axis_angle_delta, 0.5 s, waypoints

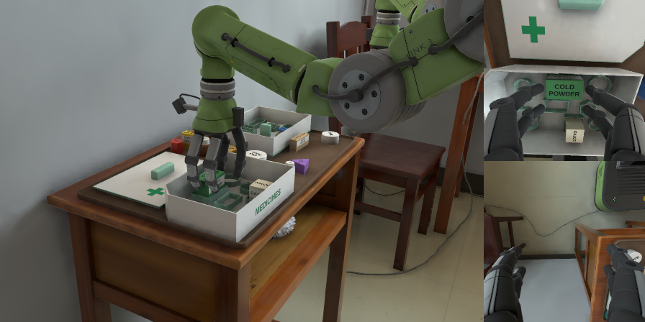R 334 -538 131, 0 0 -100, 0 100 0, 126, tips 18 -74 147, 18 74 147, -18 74 147, -18 -74 147. L 460 83 52, -1 0 -100, 1 -100 0, 64, tips 18 40 147, 18 -40 147, -18 -39 146, -18 39 146. Base. Camera 30 767 405, 45 -81 -37, -87 -49 2

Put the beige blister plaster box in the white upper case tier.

right position: 0.9 2.9 -0.4; rotation: -0.10 0.88 -0.47 1.2; gripper: 11.9; thumb: 0.0 0.8 0.0; index: 0.0 -0.8 0.0; middle: 0.0 -0.8 0.0; ring: 0.0 0.8 0.0
left position: 0.0 1.0 2.6; rotation: 0.03 0.02 1.00 3.8; thumb: 0.0 0.1 0.0; middle: 0.0 -0.1 0.0; ring: 0.0 0.1 0.0
base: 0.0 0.0 0.0
